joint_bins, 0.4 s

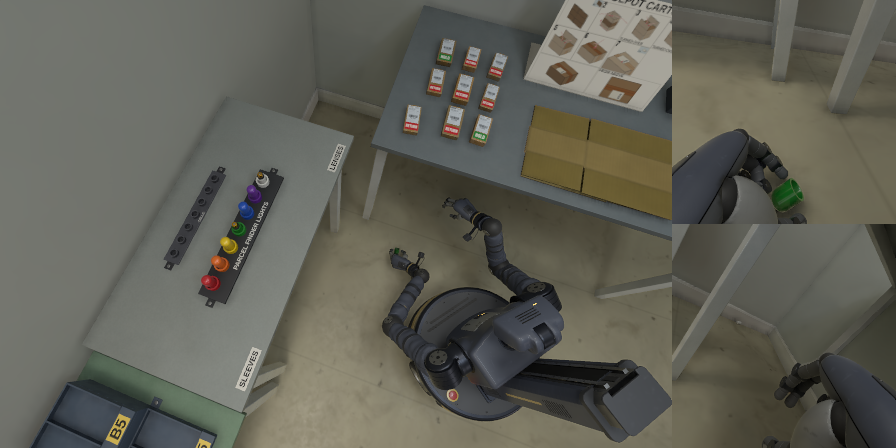R joints 26 17 -2 129 17 -93 10, 548 -231 368, 38 3 -93, 92 8 38, 37, tips 15 21 124, 23 73 125, 7 73 125, -9 40 66, -21 39 59. L joints 35 8 -82 72 -21 -71 156, 560 -29 26, 56 -43 -71, -61 -79 0, 24, tips 15 -20 124, 15 -74 125, 6 -44 74, -10 -41 66, -21 -39 60. Torso joints 22. Base. Camera 325 504 1777, 29 -18 -94, -52 -86 0

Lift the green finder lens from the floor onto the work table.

128 128 128 128 128 128 128 99 128 128 128 128 128 128 128 128 128 128 128 128 128 128 128 128 128 128 129 128 128 128 38 128 122 128 128 134 128 128 128 128 128 128 128 128 128 128 128 128 128 128
